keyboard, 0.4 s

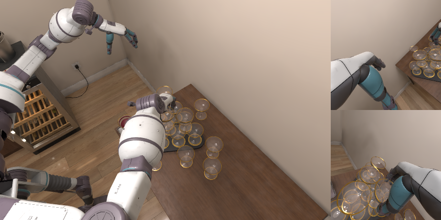R -96 869 593, 0 100 -1, 45 1 89, 78, tips 21 8 153, 30 107 155, 6 106 154. L -306 719 927, 0 100 0, -96 0 -29, 119, tips 21 13 152, 30 -130 154, 6 -130 154. Camera 1123, -9 81 58, 99 11 0

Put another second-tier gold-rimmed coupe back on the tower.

R> d1 f7 w1 x15
